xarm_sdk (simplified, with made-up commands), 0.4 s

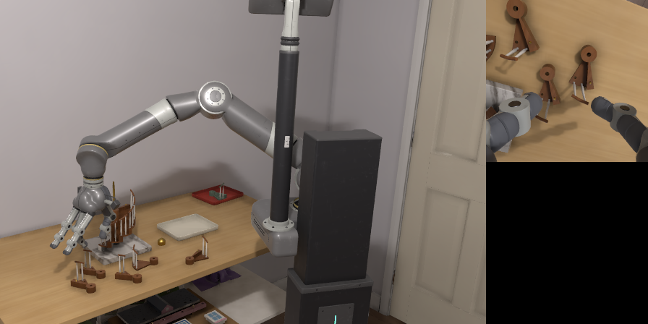R 197 672 163, 4 4 -100, -66 75 0, 52, tips 0 -39 175, 30 125 157, 0 37 178, -30 123 159. Base. Camera -1366 643 873, 92 -26 -29, -26 -96 4
arm.set_servo_cartesian([197.0, 671.6, 162.6, -179.9, 3.3, -138.9])
arm.set_gripper_position(292)
arm.move_thumb(0.0, -38.8, 175.3)
arm.move_index(30.3, 124.5, 157.0)
arm.move_middle(0.0, 36.9, 177.9)
arm.move_ring(-30.3, 122.7, 158.9)
base.move(0.0, 0.0, 0.0)

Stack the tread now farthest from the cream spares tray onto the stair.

arm.set_servo_cartesian([156.1, 684.1, 110.7, -179.8, 0.5, -147.0])
arm.set_gripper_position(295)
arm.move_thumb(0.0, -38.9, 175.3)
arm.move_index(30.3, 124.4, 157.1)
arm.move_middle(0.0, 37.7, 177.9)
arm.move_ring(-30.3, 125.4, 156.9)
base.move(0.0, 0.1, 0.0)
